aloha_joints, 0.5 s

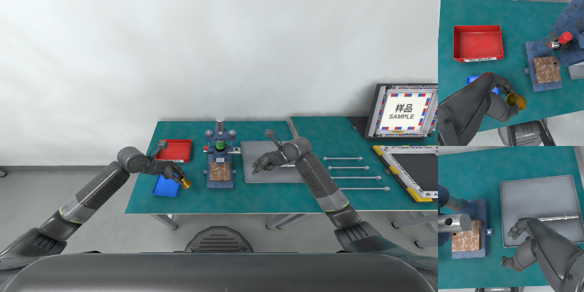R joints 14 31 -20 107 46 -88 67, 392 -166 846, -31 62 -72, 75 -31 -59, 49, tips 15 15 124, 23 79 125, 6 79 126, -10 40 66, -21 39 59. L joints 11 45 -27 116 58 -76 65, 338 162 856, -39 -61 -70, -82 -13 56, 23, tips 15 -28 124, 23 -66 125, 5 -66 125, -10 -42 56, -22 -42 51. Torso joints 358. Base. Head 0 52. Camera 69 0 1443, 61 0 -79, 0 -100 0
[0.193, 0.789, -0.476, 2.019, 1.017, -1.324, 1.134, 0.24, 0.015, -0.028, 0.124, 0.023, -0.066, 0.125, 0.005, -0.066, 0.125, -0.010, -0.042, 0.056, -0.022, -0.042, 0.051, 0.245, 0.546, -0.344, 1.872, 0.804, -1.539, 1.170, 0.52, 0.015, 0.015, 0.124, 0.023, 0.079, 0.125, 0.006, 0.079, 0.126, -0.010, 0.040, 0.066, -0.021, 0.039, 0.059, 0.358, 0.000, 0.000, 0.000, -0.001, 0.908]

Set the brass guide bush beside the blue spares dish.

[-0.007, 0.562, -0.334, 2.000, 1.248, -1.304, 1.813, 0.09, 0.018, -0.054, 0.115, 0.021, -0.052, 0.121, 0.005, -0.053, 0.119, -0.011, -0.042, 0.056, -0.022, -0.042, 0.051, -0.034, 0.261, -0.154, 1.981, 1.036, -1.580, 1.760, 0.52, 0.015, 0.014, 0.124, 0.023, 0.079, 0.125, 0.006, 0.079, 0.126, -0.010, 0.040, 0.066, -0.021, 0.039, 0.059, 0.359, 0.000, 0.000, 0.000, -0.002, 0.908]
